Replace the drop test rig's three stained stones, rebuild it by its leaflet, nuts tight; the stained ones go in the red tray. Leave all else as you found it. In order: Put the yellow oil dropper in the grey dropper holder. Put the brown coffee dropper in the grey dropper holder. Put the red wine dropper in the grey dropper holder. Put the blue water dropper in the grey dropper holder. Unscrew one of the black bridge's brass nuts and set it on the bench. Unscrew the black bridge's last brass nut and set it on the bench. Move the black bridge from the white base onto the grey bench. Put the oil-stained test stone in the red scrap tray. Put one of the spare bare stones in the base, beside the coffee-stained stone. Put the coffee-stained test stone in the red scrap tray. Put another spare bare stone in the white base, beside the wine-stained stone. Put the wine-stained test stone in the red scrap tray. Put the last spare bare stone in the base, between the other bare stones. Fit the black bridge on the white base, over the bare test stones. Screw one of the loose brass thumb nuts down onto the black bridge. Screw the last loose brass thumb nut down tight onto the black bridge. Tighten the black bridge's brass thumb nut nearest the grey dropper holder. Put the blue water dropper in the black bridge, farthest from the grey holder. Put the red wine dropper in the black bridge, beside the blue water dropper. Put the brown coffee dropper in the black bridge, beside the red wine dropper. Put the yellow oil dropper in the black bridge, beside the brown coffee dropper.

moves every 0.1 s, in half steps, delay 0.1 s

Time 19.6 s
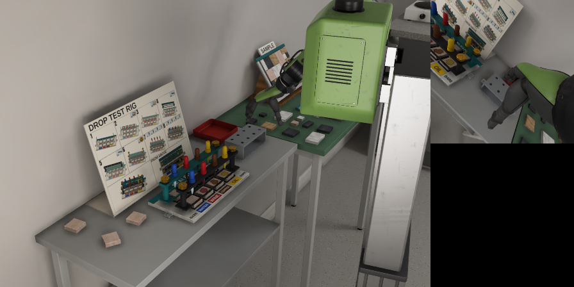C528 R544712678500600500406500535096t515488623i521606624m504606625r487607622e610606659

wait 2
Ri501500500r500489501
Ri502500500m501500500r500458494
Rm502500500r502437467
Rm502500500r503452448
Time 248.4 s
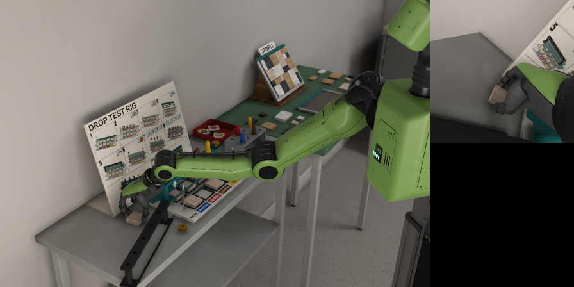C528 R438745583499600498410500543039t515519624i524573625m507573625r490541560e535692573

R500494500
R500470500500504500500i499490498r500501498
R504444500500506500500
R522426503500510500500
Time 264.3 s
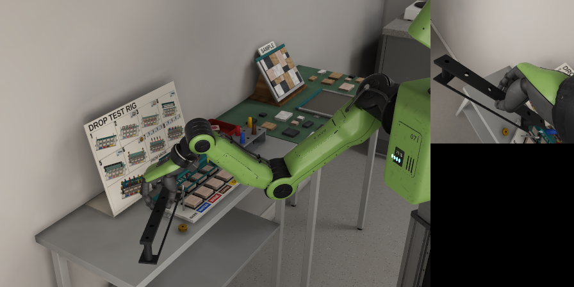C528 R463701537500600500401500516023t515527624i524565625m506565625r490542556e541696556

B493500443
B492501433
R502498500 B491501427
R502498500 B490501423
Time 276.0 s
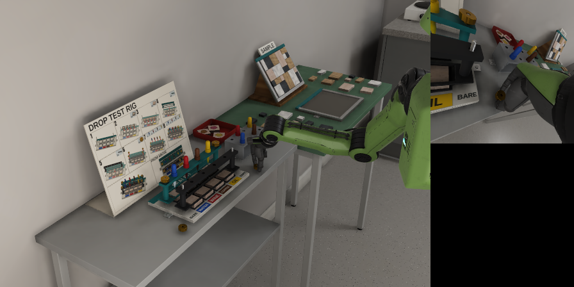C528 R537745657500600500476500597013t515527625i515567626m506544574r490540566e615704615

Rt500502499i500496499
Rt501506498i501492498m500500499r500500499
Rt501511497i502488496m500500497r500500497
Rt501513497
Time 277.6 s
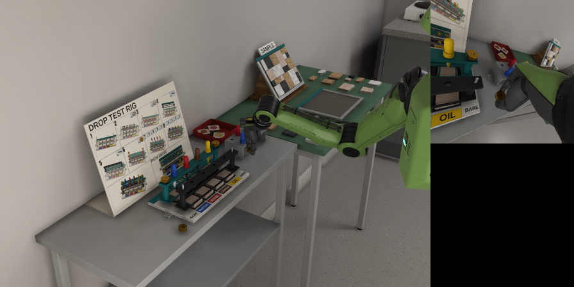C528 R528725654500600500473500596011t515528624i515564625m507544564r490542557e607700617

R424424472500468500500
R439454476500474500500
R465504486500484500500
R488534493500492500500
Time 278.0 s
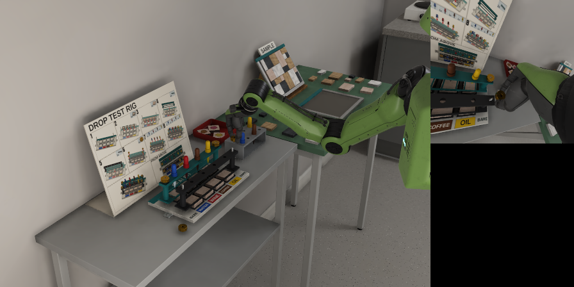C528 R515713649500600500454500589012t515528624i515564625m507545563r490542556e593695614

R498526498
hold
hold
hold
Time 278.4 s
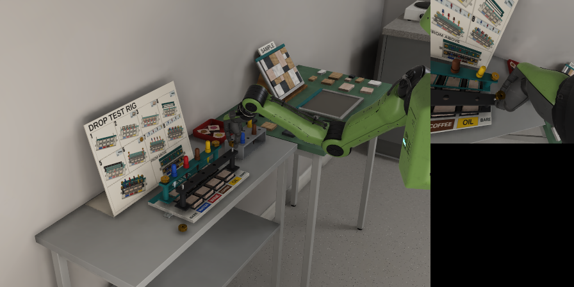C528 R514717649500600500452500588012t515528624i515564625m507545563r490542556e594697612

hold
hold
R500506500
R498512500500498500500
R498518500
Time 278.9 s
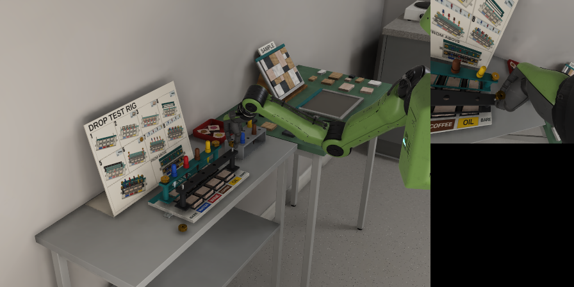C528 R514718649500600500452500588012t515528624i515564625m507545563r490542556e594697612

R498518500500498500500
R500512500
hold
hold
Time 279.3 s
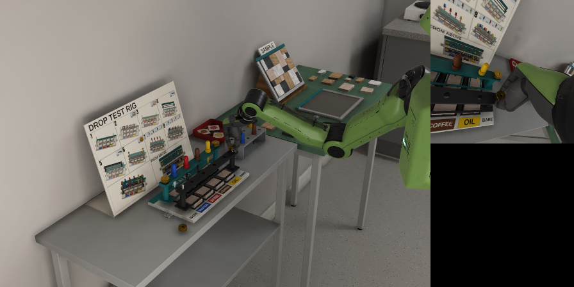C528 R514721649500600500451500587011t515528624i515564625m507545563r490542556e594698612

R500498498
hold
R502498496t501506499i501494499
R504498494t500499500i500499500
R507498490t500498500i500501500
R507500488t500496500i500501499
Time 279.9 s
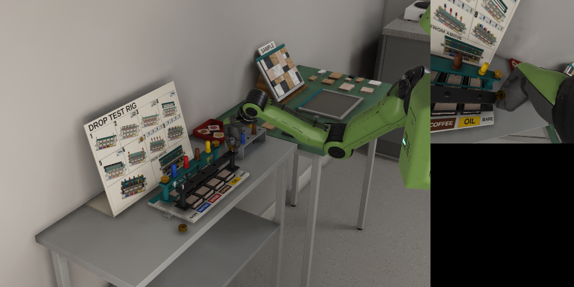C528 R514721648500600500451500587013t515528624i515567626m507545563r490542556e595698612

R507500488t500495500i500501499
R509500488t500492500i500504499m500499503r500499502
R509500488500498498500t500486500i501512499m500500506r500499505
R509500488t500483500i501518499m500500506r500498507
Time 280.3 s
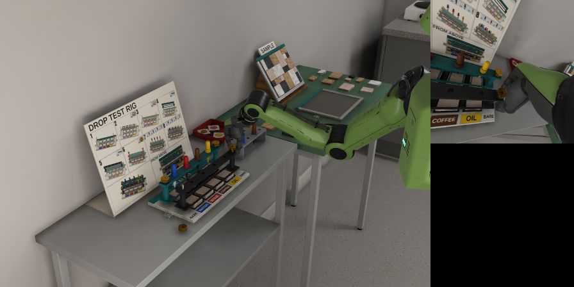C528 R515721646500600500451500587025t515521624i514576626m507544565r490542557e596699611

R509498488i501516499m500500506
R507498488i500506500m500499505r500499505
R517500489500502500500i500498500r500500503
R535500490500508500500m500500502
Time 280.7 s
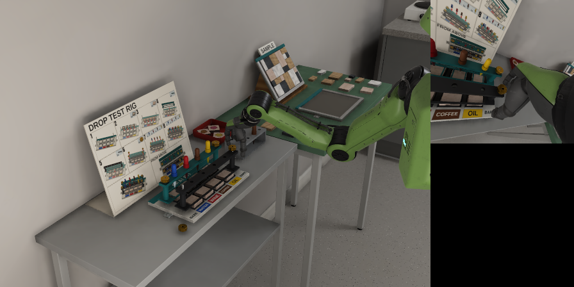C528 R517721644500600500450500587047t515506624i515592625m507544573r490540565e597700611

R541500482i500497500
R530500464500498500500
R507500456500488500500i500496501
R480500463500482500500i500496501
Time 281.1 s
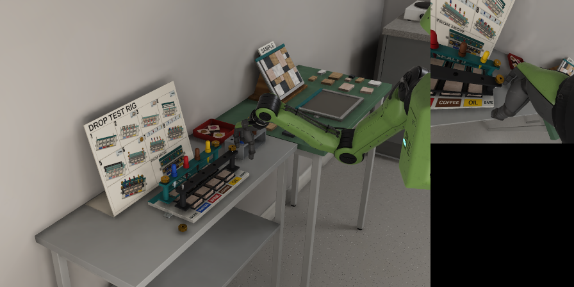C528 R524721639500600500452500588046t515505624i514590625m507544574r490540566e603702611

R461500484500484500500i501498501
R451502509500490500500
R464502530500500500500i501504500
R487502545500510500500i501509500
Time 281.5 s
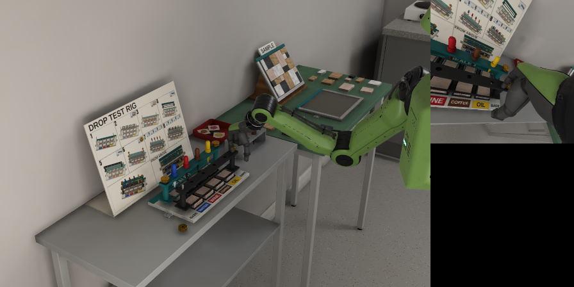C528 R517721637500600500444500583041t515505624i516578626m507544574r490540566e600703608

R516502543500518500500i499512499
R543502526500520498500i498514499
R554502501i495508498
R542498472500500500500i496498499
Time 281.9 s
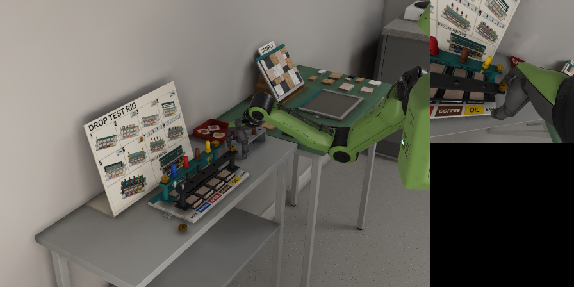C528 R520721643500600500453500588049t515506624i517596625m507544574r490540566e599701611

R511498457500490500500i498496500
R480500461500482500500i499496501
R461502484500484500500i501496501
R447502509500488500500i503499501
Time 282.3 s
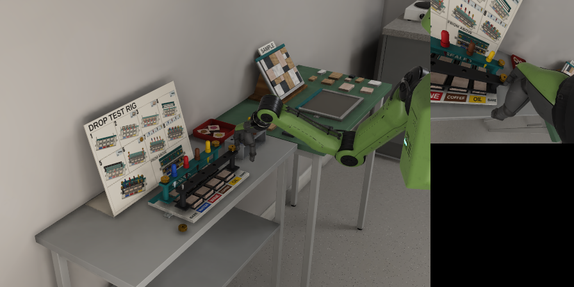C528 R523721636500600500447500585045t515505624i512587625m507544574r490540566e603704609

R458504530500498500500
R481504545500510500500i502512500
R513504545500518500500i500516499
R543504526500520498500i498516499
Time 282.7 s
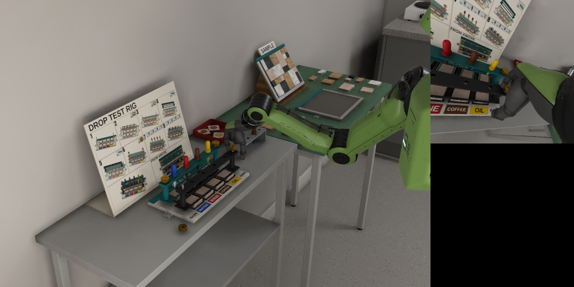C528 R515721640499600500447500585042t515506624i519582626m507544574r490540566e597701609

R554502499i498508499
R540498470500500500500i497499500
R508498458500490500500i497497500
R478500463500482500500i498495500
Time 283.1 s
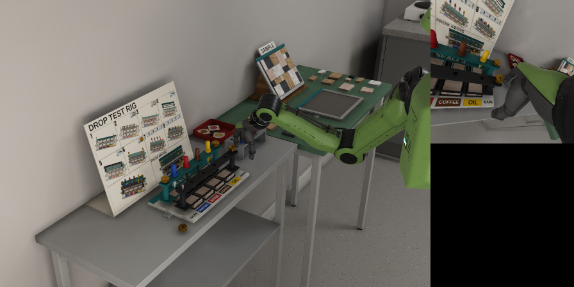C528 R524721639500600500452500588050t515505624i515596624m507544574r490540566e603703611

R459502484500482500500i501494501
R446502505i503496501
R452504525498498498500i503504500
R478504543500510500500i502512500
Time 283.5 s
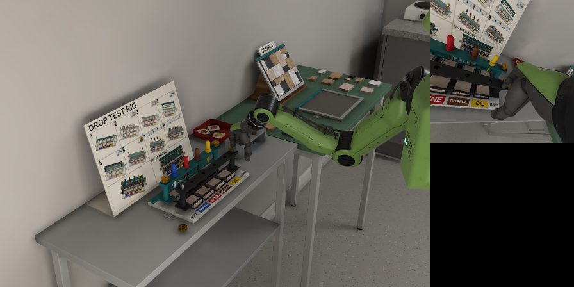C528 R518721637500600500445500583040t515505624i514576625m507544574r490540566e600703608

R511506545500516500500i500518500
R540506528500518500500i498518499
R554504503500512498500i496510499
R542498472500502500500i497500500
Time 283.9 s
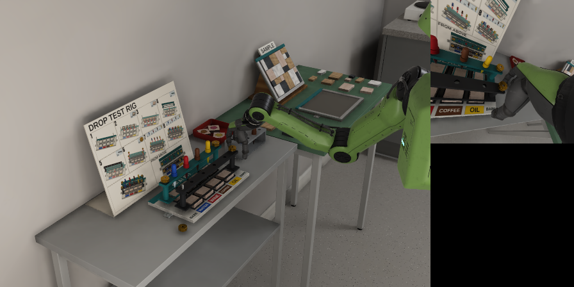C528 R520722643500600500452500588050t515506624i517597624m507544574r490540566e599701611

R510496459500490500500i498496501
R478500461500482498500i499493501
R459502484500482498500i501492501
R446502507i504494501
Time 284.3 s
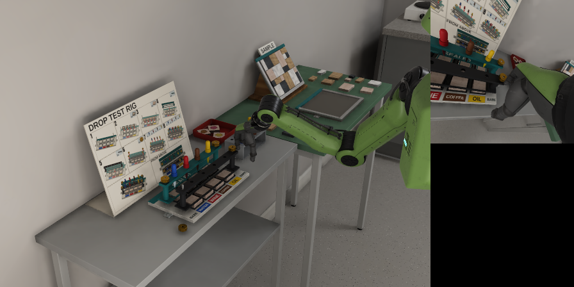C528 R523721637500600500447500585046t514505624i512588625m507544574r490540566e604704610

R452504527500498500500i504502500
R478504541500510500500i502510500
R512504543500516500500i500516499
R541502526500518500500i499516499
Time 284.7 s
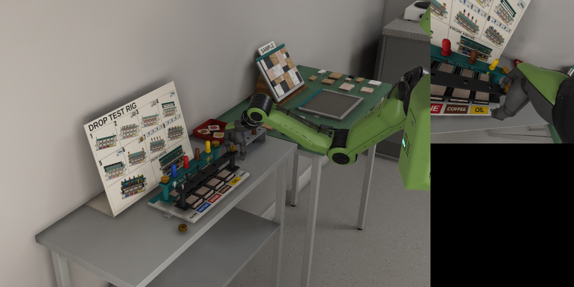C528 R515721640500600500447500585041t515506624i519578626m507544574r490540566e597701609

R554502503i495511498
R544500474500502500500
R514498459500490500500i497495501
R480500461500482498500i499494501
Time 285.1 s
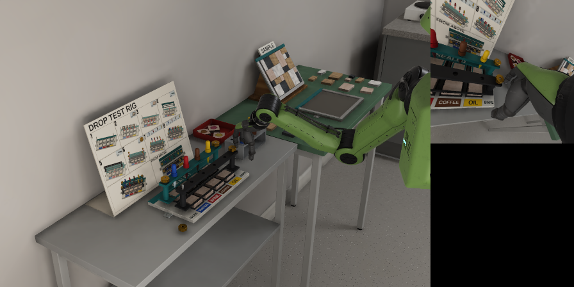C528 R524722640499600500452500588050t515505624i515596624m507544574r490540566e603703611

R459502484500482498500i500494501
R446502505i504494501
R452504525500498500500
R478504543500510500500i502511501
